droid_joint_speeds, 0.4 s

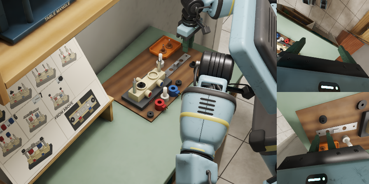R joints 135 74 -96 106 -85 96 -125, 467 -434 80, 0 -1 -100, 40 92 -1, 24. L joints 150 37 -67 115 131 -113 92, 331 155 301, 0 0 -100, 0 100 0, 110. Torso joints 346. Base. Camera 320 846 1110, 19 -68 -71, -97 -26 -1

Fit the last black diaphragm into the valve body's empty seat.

[-0.15, 0.12, -0.03, 0.37, -0.09, -0.17, 0.24, 0.78, 0.00, 0.00, 0.00, 0.00, 0.00, 0.00, 0.00, 0.00, 0.000, 0.000, 0.000, 0.000]
